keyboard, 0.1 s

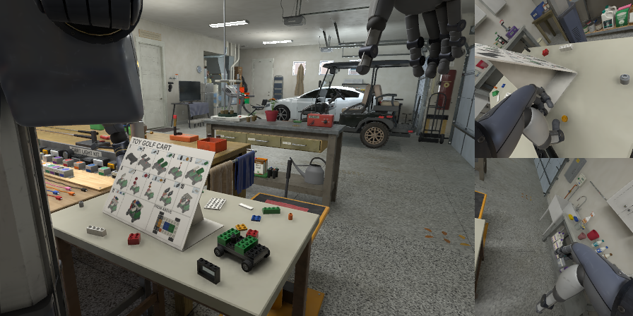R 217 -28 400, 0 100 0, 92 0 40, 96, tips 15 -12 123, 21 106 124, 4 106 125, -13 107 122, -28 104 102. L -459 412 1076, 1 100 0, -53 0 85, 15, tips 18 -26 106, 17 -68 108, 6 -43 74, -10 -40 66, -21 -39 59. Base. Camera 458, 0 25 97, 100 -1 0

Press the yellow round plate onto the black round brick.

L> x1
